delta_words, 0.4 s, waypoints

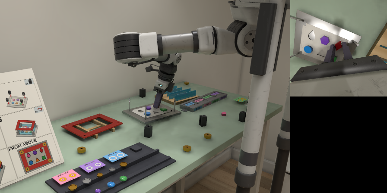R 65 470 1307, -23 97 7, 31 0 95, 25. Base. Camera 499, 1 32 95, 100 -3 0

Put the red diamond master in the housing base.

R right 4 up 23 away 2 B500500500
